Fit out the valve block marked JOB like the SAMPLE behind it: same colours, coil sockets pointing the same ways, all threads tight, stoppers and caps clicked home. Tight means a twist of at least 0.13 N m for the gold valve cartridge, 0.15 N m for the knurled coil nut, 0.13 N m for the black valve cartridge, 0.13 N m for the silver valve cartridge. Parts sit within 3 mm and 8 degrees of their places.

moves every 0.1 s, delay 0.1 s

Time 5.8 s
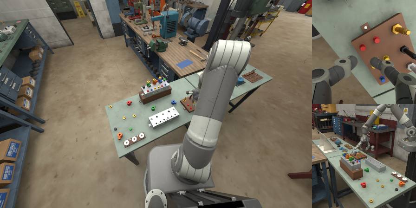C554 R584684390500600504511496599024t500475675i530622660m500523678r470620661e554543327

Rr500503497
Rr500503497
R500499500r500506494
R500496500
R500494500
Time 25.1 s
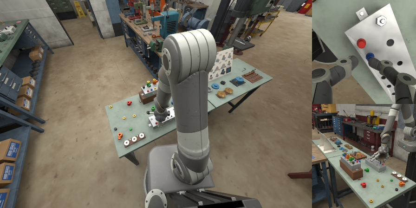C554 R508692349500600505511495599018t500477675i530620661m500518675r470624657e517531309

Rm500505505
Ri500503497
Ri500503497m500506506
R500508497t500498500i500503497m500509506
R500502497i500503497m500510507
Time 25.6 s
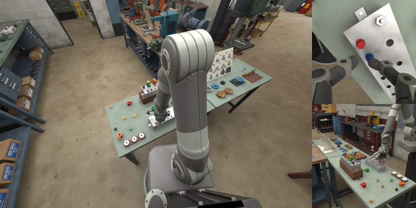C553 R508692349500600507512493599018t500477675i530618663m500518675r470624657e516531309

R500495497i500503497m500511507
R500491499m500510505
R503489502i500505496
R515487509i500506495m500497497
R529487516m500495496
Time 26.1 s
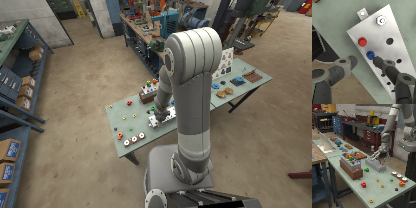C554 R509688348500600505511495599030t500475675i530616665m500529682r470624657e519529305

R541491522i500505496m500495497
R547495526i500505496
R550498527i500505496
R550500528i500504496
R550501528
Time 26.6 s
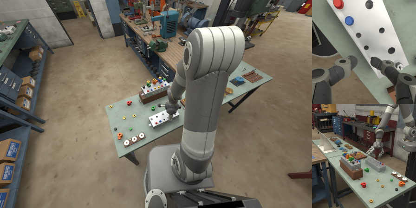C554 R531684360500600504511496599025t500475675i530622659m500523678r470624657e531529308

R550500528i500503497e518509516
R550500527i500503497
R550500527
R551500527
R550500527
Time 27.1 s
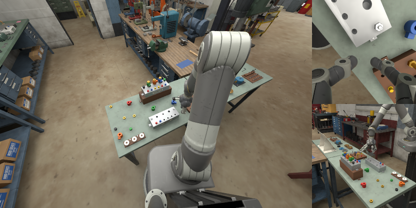C554 R559684376500600504511496599025t500475675i530621661m500523678r470624657e543535318

R549500527i500503497
R550502528
R550507527
R547512525i500503497
R539521521
